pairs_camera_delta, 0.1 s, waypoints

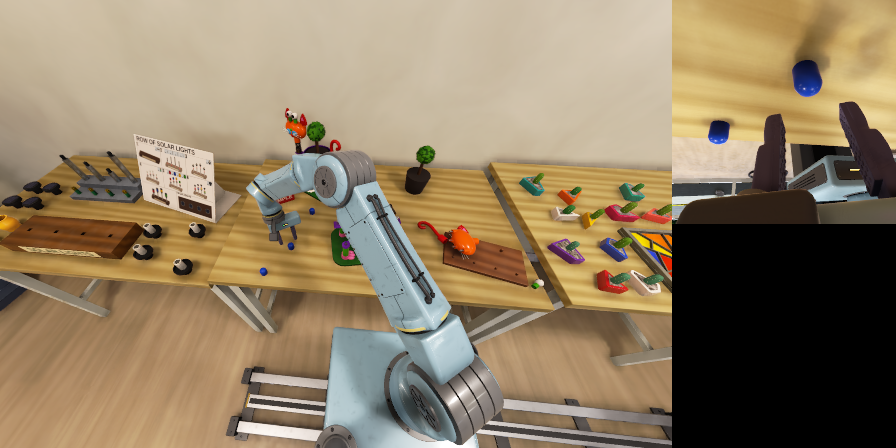R -185 57 772, 13 81 57, 91 -33 25, 39. Base. Camera 693, 0 -63 -78

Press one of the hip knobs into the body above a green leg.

position x=+6 y=+12 z=+22 rotation rx=+0.6 ry=+0.1 rz=+0.3 | base forward=+0 left=-1 turn_left=+0.0
